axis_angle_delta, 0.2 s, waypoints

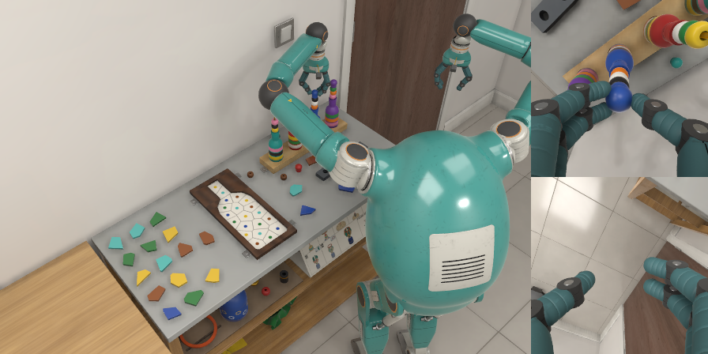R 477 -242 253, 0 0 -100, 48 88 1, 45, tips 0 -32 145, 12 30 146, -12 31 146. L 573 220 234, 2 0 -100, 14 99 0, 17, tips 0 19 145, 12 -16 146, -12 -14 146. Base. Camera -985 605 1434, 69 -8 -71, -16 -99 -4

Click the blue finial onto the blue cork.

right position: 0.0 0.0 0.0; rotation: -0.24 0.45 0.86 0.5; gripper: 4.5; thumb: 0.0 0.0 0.0; index: 0.0 0.0 0.0; middle: 0.0 0.0 0.0
left position: 0.0 0.5 2.3; rotation: 0.55 0.83 -0.11 0.1; gripper: 3.2; thumb: 0.0 0.9 0.0; index: 0.0 -1.0 0.0; middle: 0.0 -1.2 0.0
base: 0.0 0.0 0.0
